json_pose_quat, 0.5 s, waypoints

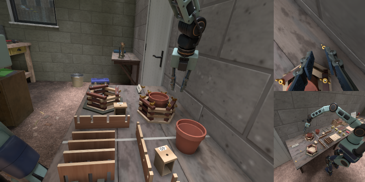R 679 319 124, 18 36 -92, 89 -46 -1, 30. Base. Camera 379 -252 334, 16 91 -38, 99 -14 8
{"arm": {"position": [0.679, 0.319, 0.124], "rotation": [0.109, -0.837, -0.508, -0.174], "gripper": 0.030}, "base": [0.000, 0.000, 0.000]}

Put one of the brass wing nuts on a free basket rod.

{"arm": {"position": [0.692, 0.322, 0.056], "rotation": [0.106, -0.842, -0.498, -0.179]}}
